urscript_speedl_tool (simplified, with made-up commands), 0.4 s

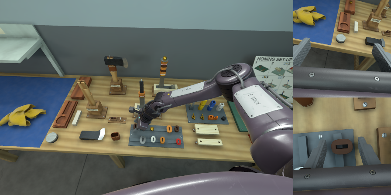R -64 730 355, -46 89 2, 5 0 100, 54. L -573 456 9, 4 42 91, 99 -10 1, 110. Base. Head -13 52. Camera 761, 0 79 62, 100 0 0

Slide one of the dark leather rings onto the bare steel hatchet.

right: speedl(in_tool([0.001, -0.001, 0.002, 0.00, 0.00, 0.00]), a=5)
right: rq_move(184)
left: speedl(in_tool([0.000, 0.000, 0.000, 0.00, 0.00, 0.00]), a=5)
left: rq_move(0)
set_base([0.000, 0.000, 0.000])
set_head([0.00, 0.00])
